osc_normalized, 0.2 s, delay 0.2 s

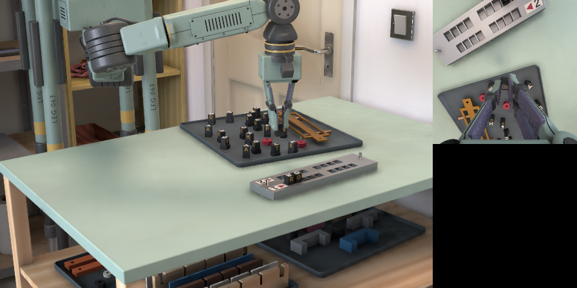R 673 250 97, -1 0 -100, -28 -96 0, 12. Base. Camera 2009 -461 534, -88 37 -31, 39 92 -2

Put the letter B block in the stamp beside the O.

[0.174, -0.029, -0.006, 0.009, -0.002, 0.580, 0.86, 0.000, 0.000, 0.000]
